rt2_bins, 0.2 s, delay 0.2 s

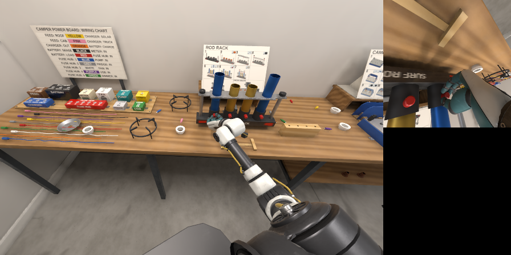R 588 -475 114, 89 -46 -1, 25 51 -82, 8, tips 14 35 123, 24 56 125, 5 60 126, -10 40 57, -22 42 51. Base. Head -28 42. Camera 84 -44 649, 63 -35 -70, -47 -88 2

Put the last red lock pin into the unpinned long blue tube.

0 125 130 128 128 128 128 255 128 128 128 128 128 128 128 128 128 128 128 128 128 128 128 128 128 128 128 128
